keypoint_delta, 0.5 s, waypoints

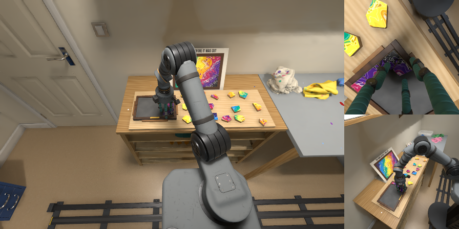R -40 752 552, 1 100 -1, 8 -1 -100, 59. Base. Camera 814, 0 82 58, 100 0 0

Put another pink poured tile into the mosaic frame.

R526476506508500501492500500 B500499500
